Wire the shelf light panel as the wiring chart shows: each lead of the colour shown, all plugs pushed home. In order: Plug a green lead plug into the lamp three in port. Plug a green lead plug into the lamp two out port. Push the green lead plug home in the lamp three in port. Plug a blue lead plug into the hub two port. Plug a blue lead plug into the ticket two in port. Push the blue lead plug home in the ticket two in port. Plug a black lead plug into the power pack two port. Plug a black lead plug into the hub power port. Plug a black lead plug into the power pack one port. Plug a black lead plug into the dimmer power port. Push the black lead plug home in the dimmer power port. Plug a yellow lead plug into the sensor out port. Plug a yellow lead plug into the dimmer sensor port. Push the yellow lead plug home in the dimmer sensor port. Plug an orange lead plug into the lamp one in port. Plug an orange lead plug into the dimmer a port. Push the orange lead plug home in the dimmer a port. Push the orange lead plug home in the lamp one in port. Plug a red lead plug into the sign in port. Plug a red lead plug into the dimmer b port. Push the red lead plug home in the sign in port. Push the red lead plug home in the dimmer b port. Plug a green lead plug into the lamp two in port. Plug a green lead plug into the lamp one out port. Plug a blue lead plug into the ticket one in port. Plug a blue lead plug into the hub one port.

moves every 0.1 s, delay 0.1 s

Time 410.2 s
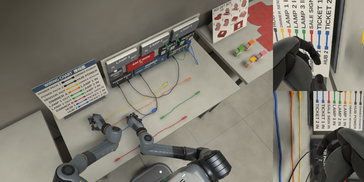C565 R499802346519561577410478539010t518528608i526565609m506544575r487540567e597791282 L426796331422562492526521406010t517472608i526435609m506456574r487460567e426719252

R531498540500503500500 L511505510501489500500
R531498541500502500500 L514506513500487501500
R530498539500502500500 L516507515500485501500
R525498533 L518507516501484500500e532519527
R520498526501502500500 L518508516500484500500e535519525
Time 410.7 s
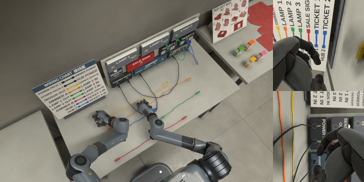C565 R516801368522561576412479543010t518528608i526565609m506544575r487540567e608785289 L433799337425561474547522414010t517472608i526435609m506456574r487460567e436728263

R514498517 L515507514500485501500e535518521
R507499509 L512505510501488501500
R502499504500500500500 L507502505501494500500
L502501501
hold
